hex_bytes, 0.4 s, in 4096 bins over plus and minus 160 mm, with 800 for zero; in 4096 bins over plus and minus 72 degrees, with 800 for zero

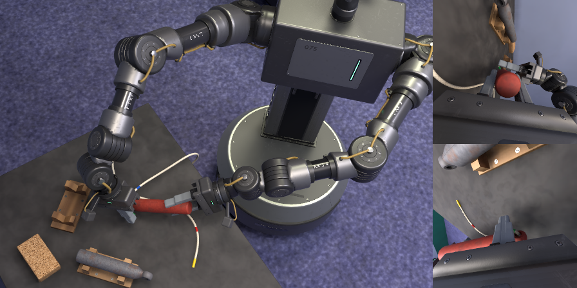R -109 1476 613, 38 90 -20, -86 43 27, 0. L 1 1426 626, -92 34 -20, -36 -93 9, 35. Camera 1524, 7 86 50, 100 -8 0

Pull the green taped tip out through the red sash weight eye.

800800800800800800FFF800800800800800800FFB
